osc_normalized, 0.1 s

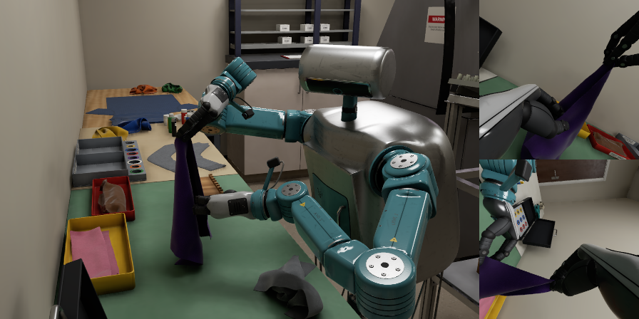R 533 17 321, 74 4 -67, 20 94 27, 0, tips 13 39 125, 20 48 125, 4 49 127. L 500 40 170, 32 -91 -26, -94 -33 0, 1, tips 16 -39 124, 21 -55 125, 4 -55 125. Base. Camera 701 1020 589, -27 -91 -31, -96 28 0

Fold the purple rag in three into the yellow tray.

[0.003, -0.011, 0.014, 0.000, 0.000, 0.000, 1.00, 0.000, 0.000, 0.000, 0.000, 0.000, 0.000, 0.000, 0.000, 0.000, 0.009, 0.013, -0.011, 0.015, 0.005, -0.018, 0.99, 0.000, 0.000, 0.000, 0.000, 0.000, 0.000, 0.000, 0.000, 0.000, 0.000, 0.000, 0.000]
